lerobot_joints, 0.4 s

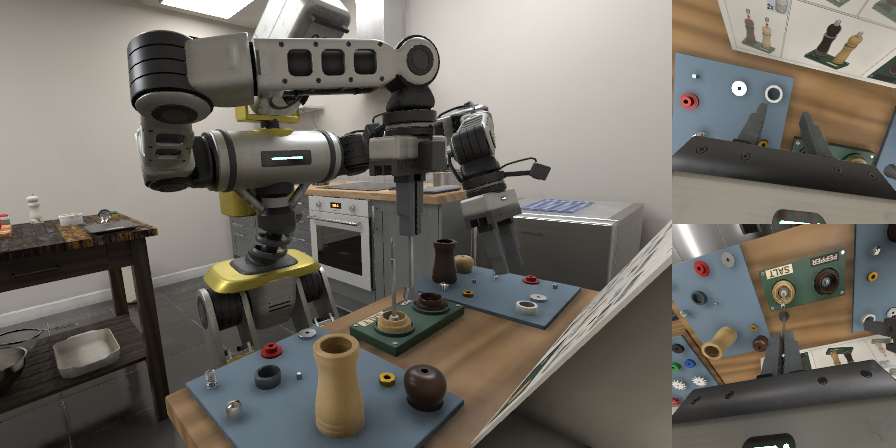R joints 109 11 -96 79 -72 91 -118, 457 3 184, 0 0 -100, -11 99 0, 4. L joints 107 47 -111 109 -99 71 70, 489 202 94, 32 3 -95, 11 -99 0, 46. Torso joints 383. Base. Camera 792 -356 284, -81 56 -19, 58 81 -5
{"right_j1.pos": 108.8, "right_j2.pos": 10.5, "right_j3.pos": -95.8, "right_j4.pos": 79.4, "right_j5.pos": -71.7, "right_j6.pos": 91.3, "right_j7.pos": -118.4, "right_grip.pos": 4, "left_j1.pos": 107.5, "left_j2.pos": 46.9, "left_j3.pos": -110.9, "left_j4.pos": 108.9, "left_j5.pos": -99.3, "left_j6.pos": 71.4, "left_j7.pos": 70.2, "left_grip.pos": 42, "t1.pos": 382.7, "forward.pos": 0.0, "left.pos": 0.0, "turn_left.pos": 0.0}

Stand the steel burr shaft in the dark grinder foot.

{"right_j1.pos": 107.4, "right_j2.pos": -1.9, "right_j3.pos": -95.4, "right_j4.pos": 76.7, "right_j5.pos": -71.9, "right_j6.pos": 88.3, "right_j7.pos": -109.1, "right_grip.pos": 0, "left_j1.pos": 103.8, "left_j2.pos": 54.9, "left_j3.pos": -115.1, "left_j4.pos": 108.6, "left_j5.pos": -110.3, "left_j6.pos": 62.6, "left_j7.pos": 66.7, "left_grip.pos": 42, "t1.pos": 383.2, "forward.pos": 0.0, "left.pos": 0.0, "turn_left.pos": 0.0}
